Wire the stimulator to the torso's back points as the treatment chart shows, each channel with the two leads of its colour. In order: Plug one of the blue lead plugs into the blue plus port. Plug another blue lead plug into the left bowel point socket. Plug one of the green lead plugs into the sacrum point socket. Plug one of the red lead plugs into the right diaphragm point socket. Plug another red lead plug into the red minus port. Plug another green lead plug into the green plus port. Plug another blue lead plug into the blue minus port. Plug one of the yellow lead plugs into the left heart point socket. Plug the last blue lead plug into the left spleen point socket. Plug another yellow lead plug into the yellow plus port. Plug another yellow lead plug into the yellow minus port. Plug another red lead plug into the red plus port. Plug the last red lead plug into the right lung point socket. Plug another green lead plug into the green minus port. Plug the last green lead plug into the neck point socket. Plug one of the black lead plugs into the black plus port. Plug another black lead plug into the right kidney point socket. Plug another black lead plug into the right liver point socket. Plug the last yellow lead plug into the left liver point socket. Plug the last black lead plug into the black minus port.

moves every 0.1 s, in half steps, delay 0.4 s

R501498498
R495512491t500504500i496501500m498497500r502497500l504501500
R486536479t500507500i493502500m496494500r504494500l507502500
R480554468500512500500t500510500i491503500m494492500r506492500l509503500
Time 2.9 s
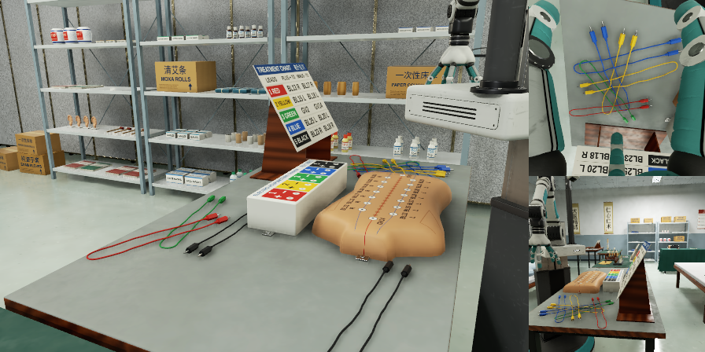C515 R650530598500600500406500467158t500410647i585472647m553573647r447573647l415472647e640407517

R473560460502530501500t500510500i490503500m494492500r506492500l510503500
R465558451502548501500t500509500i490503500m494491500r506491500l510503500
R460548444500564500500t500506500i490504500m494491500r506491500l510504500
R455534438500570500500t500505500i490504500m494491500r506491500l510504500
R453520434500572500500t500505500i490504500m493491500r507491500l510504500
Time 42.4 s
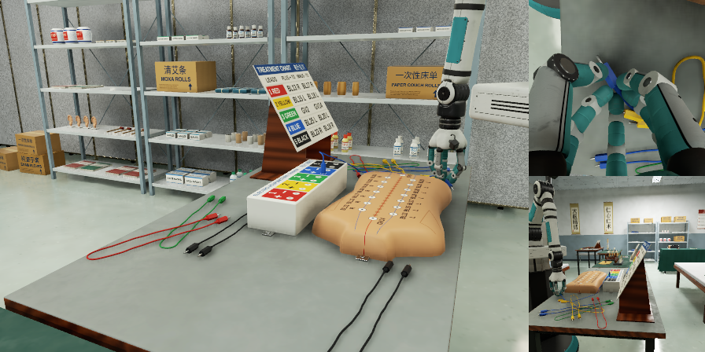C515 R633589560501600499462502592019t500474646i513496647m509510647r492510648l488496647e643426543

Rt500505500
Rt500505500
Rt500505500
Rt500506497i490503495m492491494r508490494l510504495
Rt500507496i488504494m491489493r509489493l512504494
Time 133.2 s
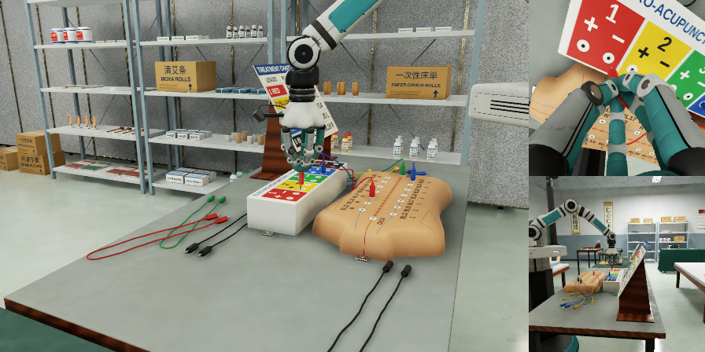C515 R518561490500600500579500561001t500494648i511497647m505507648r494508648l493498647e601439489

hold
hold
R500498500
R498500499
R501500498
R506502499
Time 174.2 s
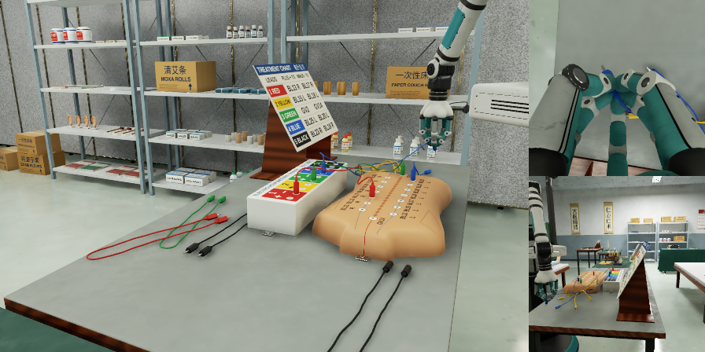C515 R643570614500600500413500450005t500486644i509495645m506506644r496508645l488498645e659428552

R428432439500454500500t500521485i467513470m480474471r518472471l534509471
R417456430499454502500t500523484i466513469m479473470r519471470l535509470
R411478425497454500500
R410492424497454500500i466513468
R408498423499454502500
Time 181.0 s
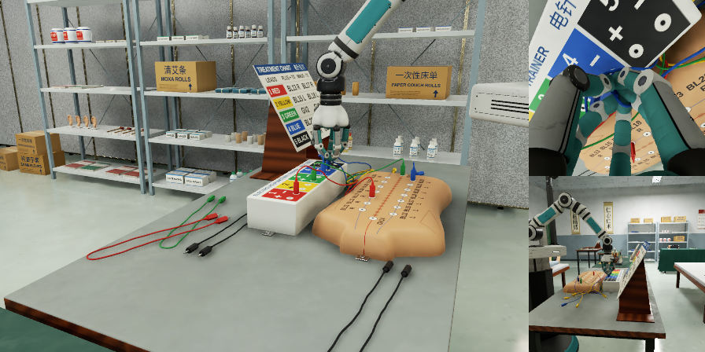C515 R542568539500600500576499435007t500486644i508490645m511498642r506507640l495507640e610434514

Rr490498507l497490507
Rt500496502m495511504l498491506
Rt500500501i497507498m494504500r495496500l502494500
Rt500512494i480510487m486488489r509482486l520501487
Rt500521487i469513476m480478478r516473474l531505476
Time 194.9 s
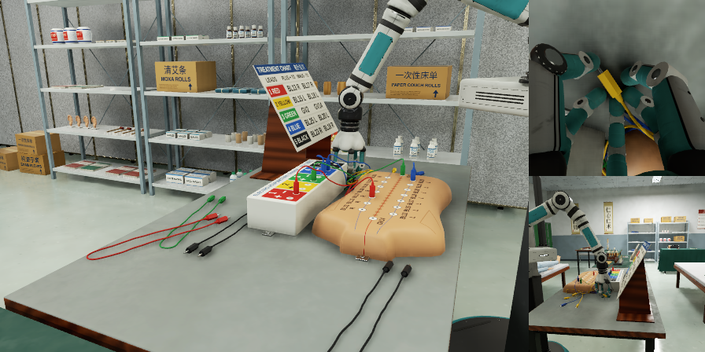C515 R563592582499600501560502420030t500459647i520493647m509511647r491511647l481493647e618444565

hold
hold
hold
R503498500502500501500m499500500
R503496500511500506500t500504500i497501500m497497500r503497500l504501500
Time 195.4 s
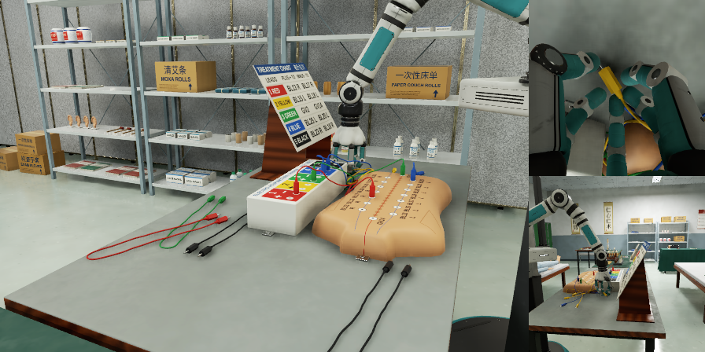C515 R563589582499600501559502420030t500459647i520493647m509511647r491511647l481493647e619442565

R504496498518500512500t500505500i495502500m497496500r503496500l505502500
R504494495521500515500t500505500m497495500r503496500l505502500
R504496495521500515500t500505500i495502500m500500499r501500499l505502500
R504496495517500514500t500505500i495502500r500501499l506502500
R505498497514500511500t500505500i495502500l506502499
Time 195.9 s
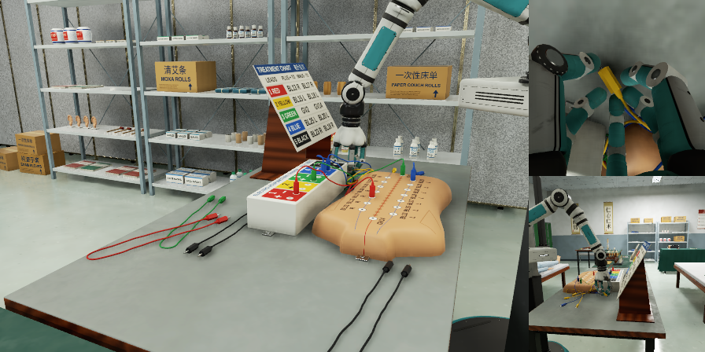C515 R563589583494600508559510420026t500462647i518494647m508510647r492510647l483494647e620440563

R503496497512500510500t500505500i494502500l506502499
R503496497509500508500t500505500i499500499l502501499
R501496498t500505500
R503496500t500505500
R503494500t500505500
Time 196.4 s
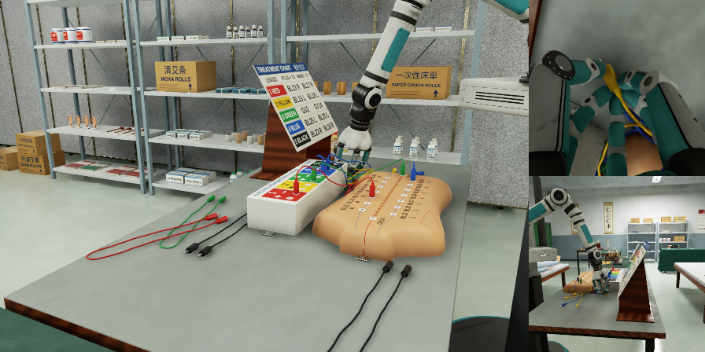C515 R563588582482595524557530423021t500470647i513496648m508510647r493510647l488496648e620438558

R503494500t500505500
R503494500t500505500
R503492500t500505500
R503490500t500503499i495501498m497497498r502497498l506502497
R503488500498500499500t500513493i480506487m488484488r512484488l522507486
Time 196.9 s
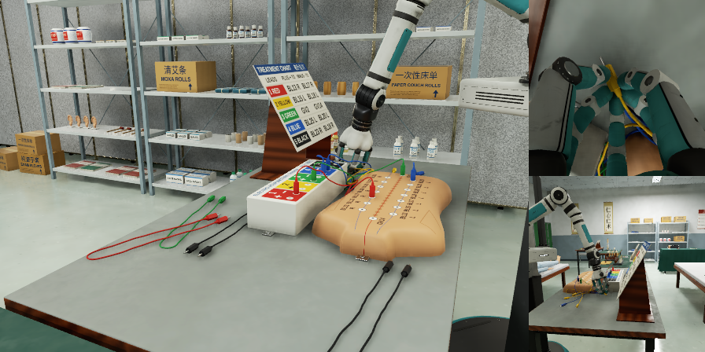C515 R563588582481595525557531424017t500477647i514496647m508510647r493510647l488496648e621437557

R502486501495500496500t500522486i467510474m481474475r519474475l534510472
R500484503491500492500t500525482i462512466m478470468r521470468l539512464
R500482503488500490500
R502480501485500490500t500522484i463511467m480473470r520473470l537512465
R500474500483500489500r520474471
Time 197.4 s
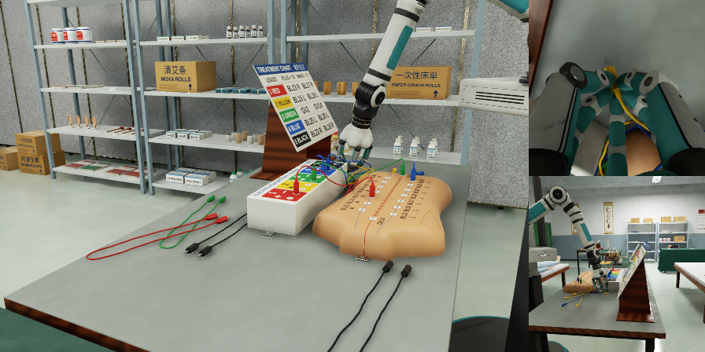C515 R563585582483596524557529423005t500484644i512497646m505507645r496506644l490497647e622436557

R500468500482500488500t500518488i467509473m483476476r517477476l533512471
R500460500480500486500t500516490i469508476m484478479r516480480l530511475
R504460508483500486500t500515491i471508478m485480481r515481482l529511477
R517476529489498491500t500517489i468509474m483477477r517478478l532512473
R529494550494498495500t500515491i471508478m485480481r515481481l529511477
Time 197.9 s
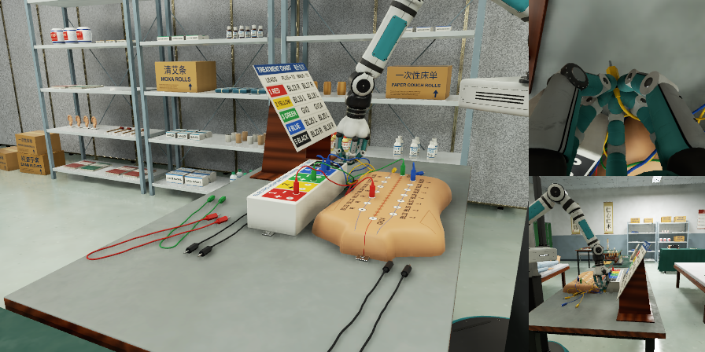C515 R563579582493599510559512420003t500486643i512498646m504506644r496505643l491496646e624433561

R538500567t500514491i472508479m486480482r515481482l528510478
R542500575500504500500
R545498575500514500500
R544498572500526500500
R544494572502536501500
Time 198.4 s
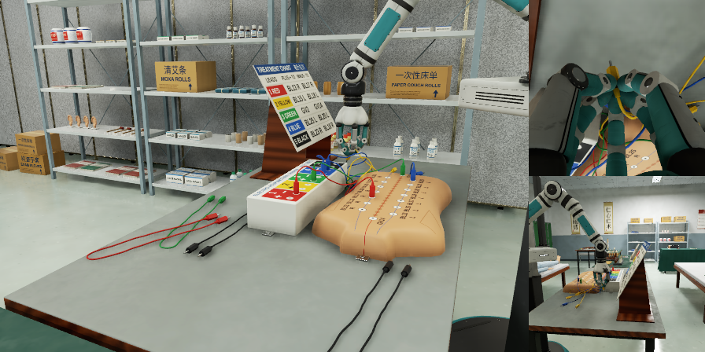C515 R569575594500600500560500420003t500485644i512498646m504506644r495505644l491496647e628432568

R547486572503542500500
R548478570501544498500t500516490i469508476m484478479r516479479l531511475
R549472566500544500500t500519487i466509472m482475475r518477475l534512470
R549466563500544500500t500521485i463510468m481473471r520474471l536513466
R550462559501544498500
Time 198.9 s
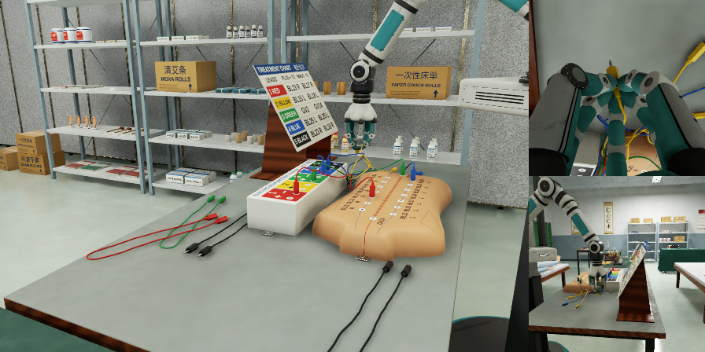C515 R582573615500600500533500406003t500485644i512498646m504506644r495505644l491496647e634431579

R550458556503544500500t500520486i465510470m482474473r519476473l535513468
R551456554500544500500t500521485i463510467m481473470r520474470l537514465
R551456557500544500500
R547460553500540500500t500518488i467509473m483476476r518477476l533512471
R538468542500528500500t500516490i469508476m485478479r516480479l530512474
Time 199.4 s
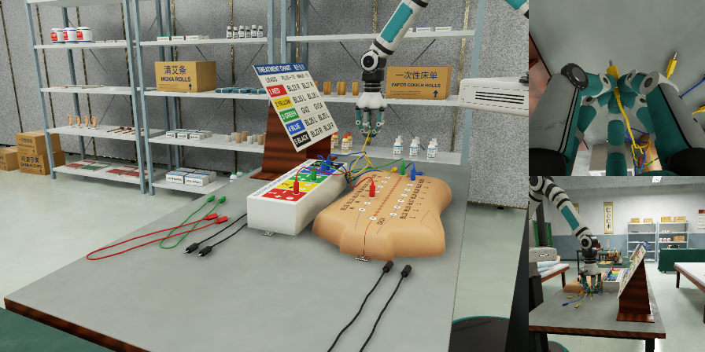C515 R593565630500600500495500400003t500486643i512498646m504506644r495504644l491496647e645426584

R527476527501516498500t500514491i472507479m486480482r515482482l528511477
R513486513501508498500
hold
hold
hold
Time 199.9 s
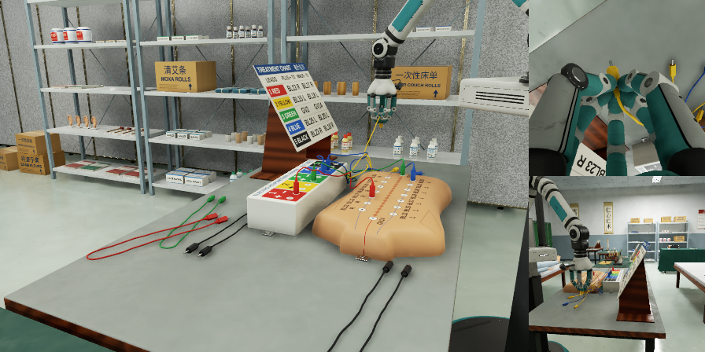C515 R604555643500600500464500407003t500485644i512498646m504506644r495505644l491496647e653422587

R504498498
hold
R504496501
R513484516
R526472531
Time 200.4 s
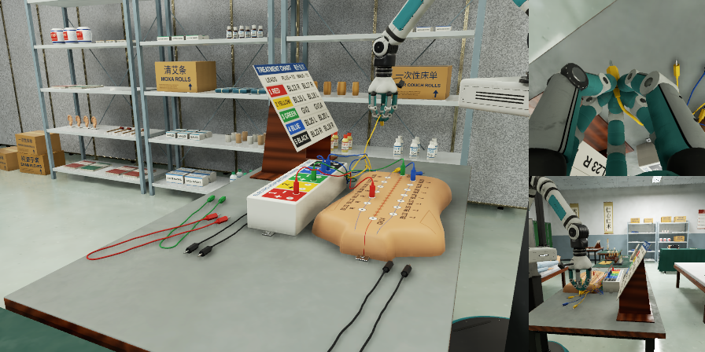C515 R604555643500600500464500407003t500485644i512498646m504506644r495505644l491496647e653422587

R534464541
R534464541
R528468536
R523474529
R515484517
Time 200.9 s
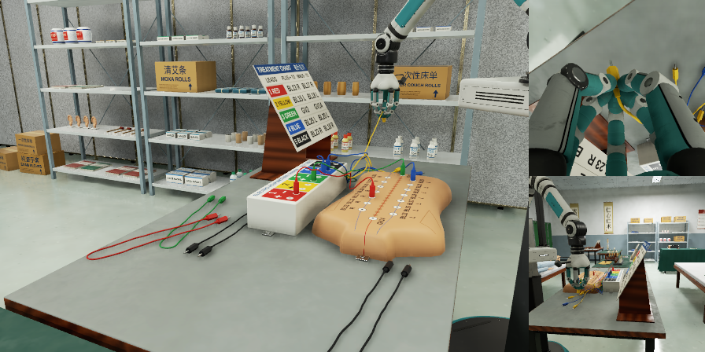C515 R610549650500600500464500407003t500485644i512498646m504506644r495505644l491496647e656421588

hold
hold
hold
hold
B496502500
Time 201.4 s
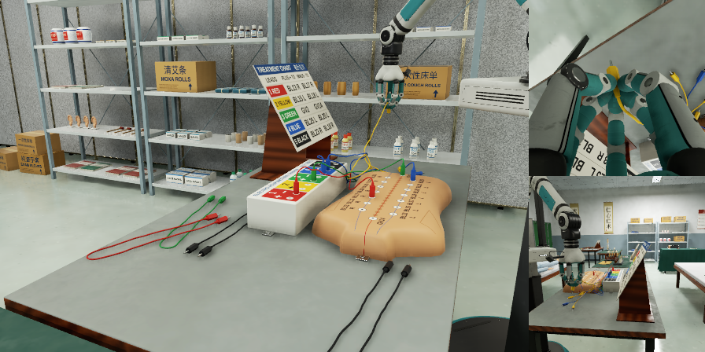C515 R613545656500600500464500407003t500485644i512498646m504506644r495505644l491496647e659420589

B488508500
B477515500
B468521500
B461525499
B456528499
B455529500
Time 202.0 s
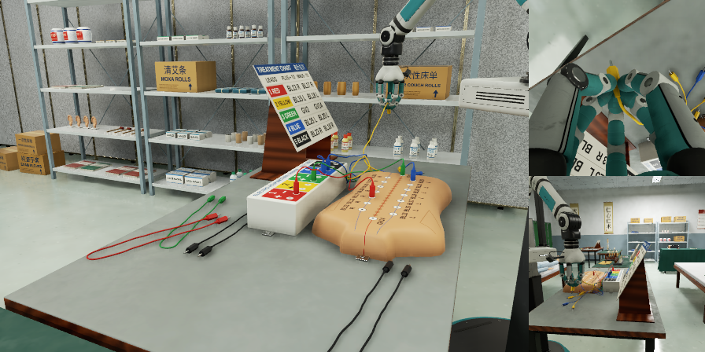C515 R613545652500600500464500407003t500485644i512498646m504506644r495505644l491496647e658420583

B458527500
B463524500
B470519500
B479514499
R503498503499500502500 B489507499
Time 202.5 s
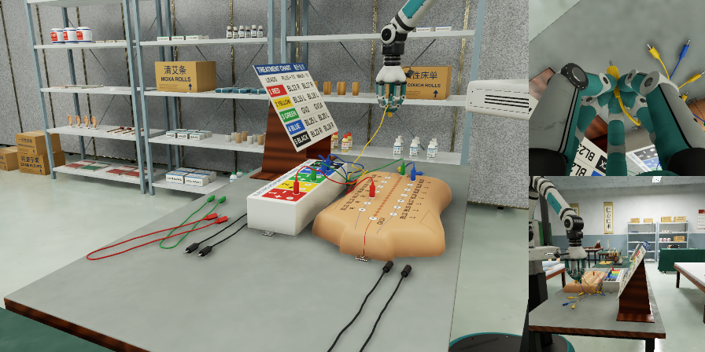C515 R606545625500600500464501407003t500485644i512498646m504506644r495505644l491496647e652420556

hold
R503500503
hold
hold
hold
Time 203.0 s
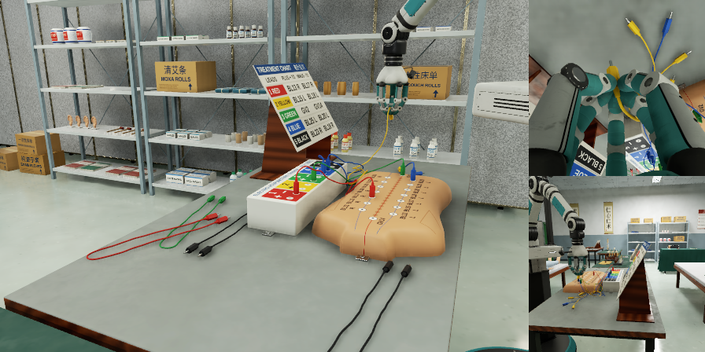C515 R603545612500600500464500407003t500485644i512498646m504506644r495505644l491496647e649420545

hold
hold
R499500473
R493502442500498500500
R487502415500488500500
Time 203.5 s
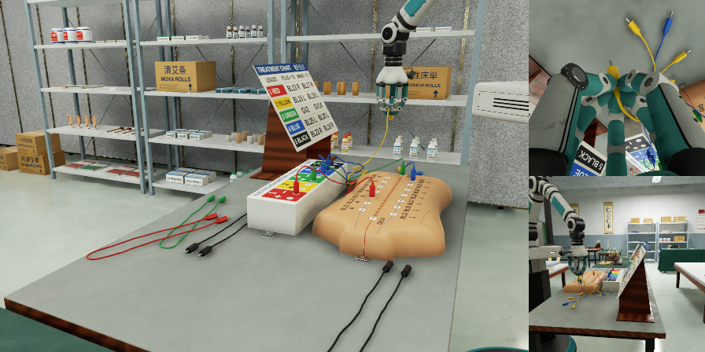C515 R603545612500600500464500407003t500485644i512498646m504506644r495505644l491496647e649420545

R484502396500478500500
R481502387500470500500
R482500382500462500500t500515490i470508477m485479480r516480480l530511476
R482498380500458500500t500518488i467509473m483476476r518478476l533512471
R480498378499458502500t500520486i464510469m481474472r519475472l535513467
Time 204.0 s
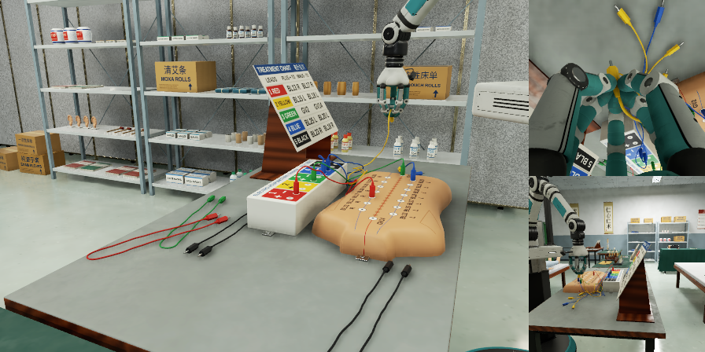C515 R601546598500600500469500405003t500485644i512498646m504506644r495505644l491496647e649415537

R482498380497458500500t500521485i463510467m481473470r520474470l537514465
R482498380497458500500
R480498378499458502500
R480498378499458502500
R482498380497458500500
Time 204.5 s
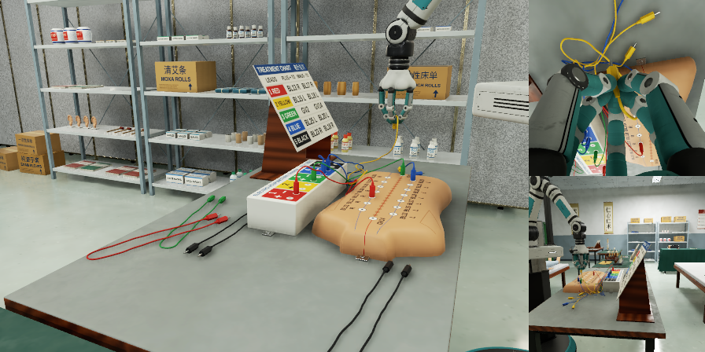C515 R595546566500600501506501400003t500486643i512498646m504506644r495504644l491496647e650409521

R480498378497458500500
R480500378500458500500
R479498380499458502500
R479498380497458500500
R479498380497458500500
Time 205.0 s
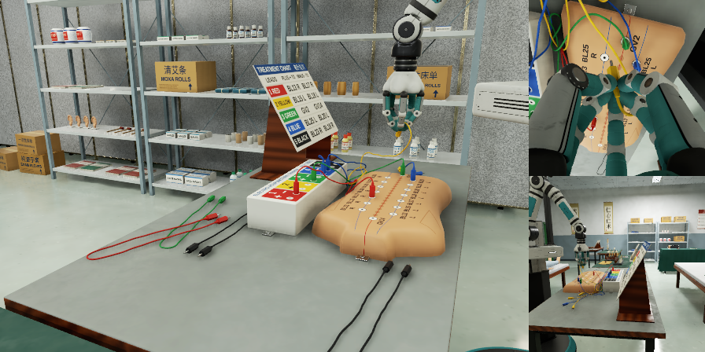C515 R589546529500600500548500412002t500486643i512498646m504506644r495504644l491496647e651406508

R479498380497458500500
R479502380497458500500
R481518384497458500500
R482538395498458499500
R487558430497458500500
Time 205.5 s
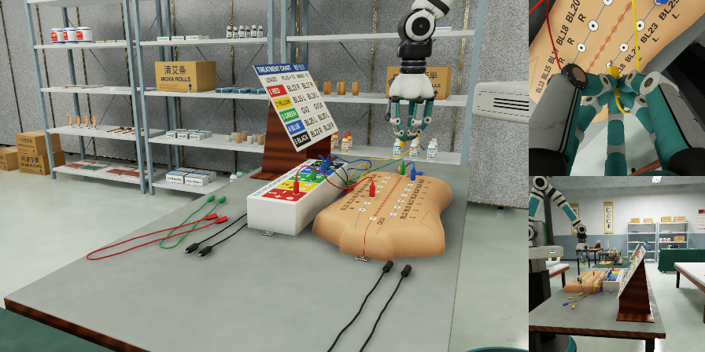C515 R584546499500600501576501435002t500486643i512498646m504506644r495504644l491495647e649406498

R492570465497462500500
R498562490499472502500
R500546500499482502500
R502524501499490502500
Rt500516489i468508475m485478478r517479478l531512473
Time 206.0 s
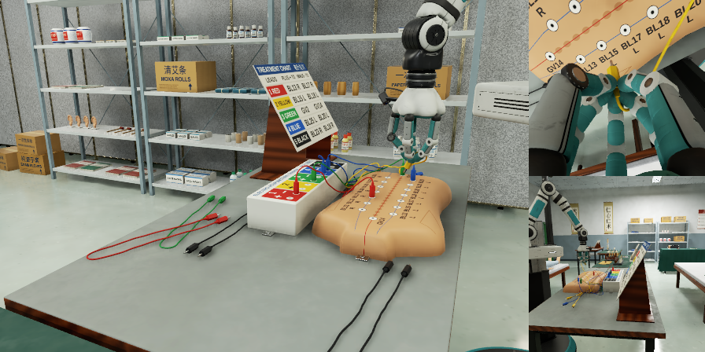C515 R579557474501600501595500470002t500486643i512498646m504506644r495504644l491495647e636413487

Rt500514491i472507479m487480482r515482482l528511477
hold
hold
hold
hold
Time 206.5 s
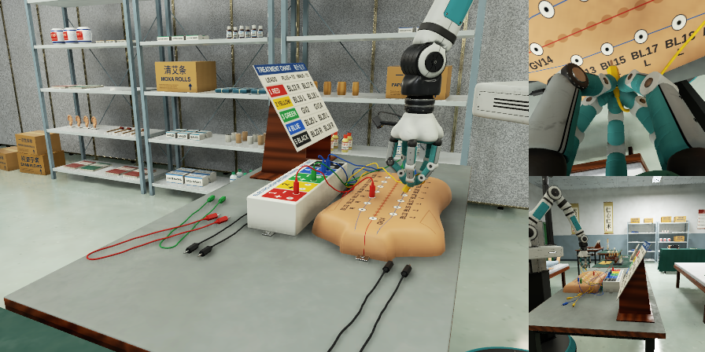C515 R579565473500600500598500482003t500486643i512498646m504506644r495504644l491495647e632416486

R502498504
hold
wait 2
R500502500
R498504499
R497508497
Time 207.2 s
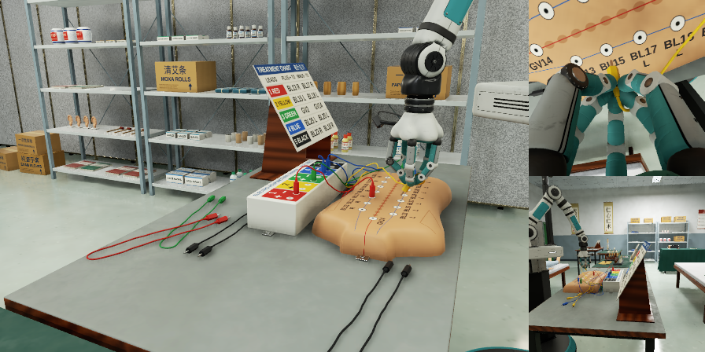C515 R579565473500600500598500482003t500485644i512498646m504506644r495504644l491495647e632416486

R497514497
R498520499
R497524500
R499514502
R502504501
hold
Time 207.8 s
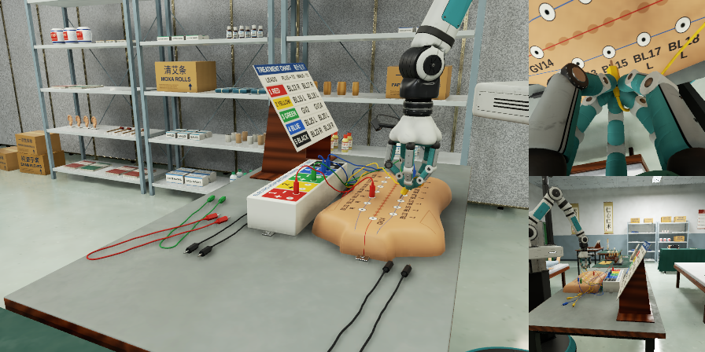C515 R578568473500600500598500482003t500485644i512498646m504506644r495504644l491495647e629418485

hold
R499498502
R497500503
hold
R502502501
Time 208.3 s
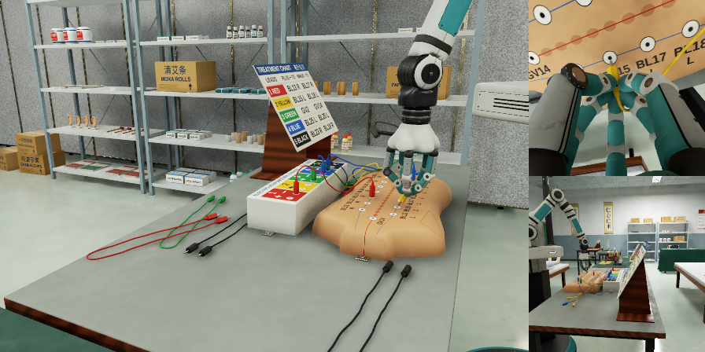C515 R577571472500600500598500482003t500485644i512498646m504506644r495504644l491495647e627420485

R503504500
R503506500
R502506501
R497506503
R495502506
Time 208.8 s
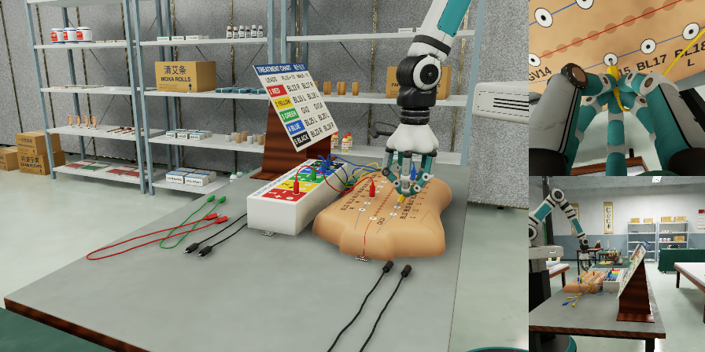C515 R577571473500600500598500482003t500485644i512498646m504506644r495504644l491495647e626420485

R492502506t500516489i469508475m485477478r517479478l531512473
R488504508t500519487i466509471m483475474r518477474l534513469
R485504509t500521485i463510467m481473470r520474470l537514465
R484504510r520475471
R484506510m482473471
